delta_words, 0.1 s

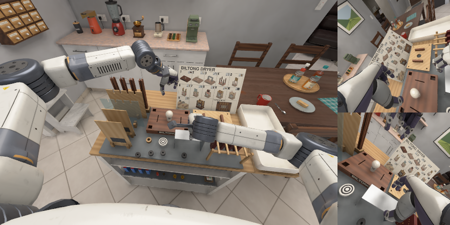R 106 512 326, 1 100 5, 11 -5 99, 66, tips 15 6 124, 24 88 125, 6 88 125, -10 40 66, -21 39 60. L 3 396 484, 0 100 0, -78 0 -63, 38, tips 15 -10 125, 15 -83 126, 6 -43 74, -10 -40 65, -21 -40 59. Base. Head 6 50. Camera 690, 0 76 65, 100 0 0

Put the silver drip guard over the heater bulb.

R right 0 open 1t500500500i500500500m500500500r500500500l500500500 L left 6 up 43 away 5 ccw 5 open 1t501501500i500499500m500500500r500500500l500501501 B500500500
